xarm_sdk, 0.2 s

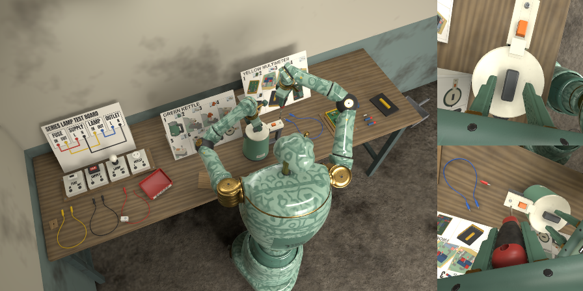R 497 -107 389, 0 -1 -100, -71 71 -1, 32. L 469 20 248, 5 -30 -95, -98 -19 1, 40. Base. Camera -588 352 1862, 52 -6 -85, -17 -99 -3
right.set_servo_cartesian([496.6, -106.8, 389.3, -179.6, -0.1, -134.9])
right.set_gripper_position(249)
left.set_servo_cartesian([469.3, 19.7, 248.5, 179.3, -17.6, -78.7])
left.set_gripper_position(309)
base.move(0.0, 0.0, 0.0)

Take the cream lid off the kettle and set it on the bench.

right.set_servo_cartesian([495.3, -108.5, 388.7, -179.6, -0.1, -134.9])
right.set_gripper_position(0)
left.set_servo_cartesian([469.0, 18.5, 232.3, 179.3, -17.6, -79.1])
